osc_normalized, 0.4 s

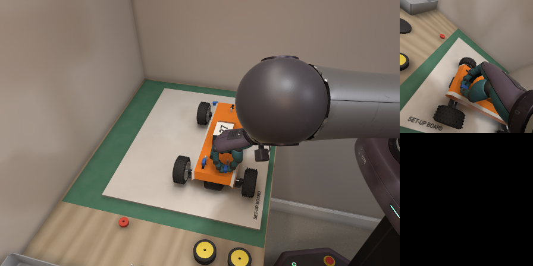R 399 -196 115, 4 -1 -100, 93 -36 4, 5, tips 15 36 124, 23 55 125, 6 56 125, -10 43 56, -22 42 51. Base. Camera 497 334 759, -4 -72 -69, -100 8 -2

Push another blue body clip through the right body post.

[-0.020, -0.055, -0.003, 0.000, 0.000, 0.000, 1.00, 0.000, 0.000, 0.000, 0.000, 0.000, 0.000, 0.000, 0.000, 0.000, 0.000, 0.000, 0.000, 0.000, 0.000, 0.000, 0.000, 0.000, 0.000]
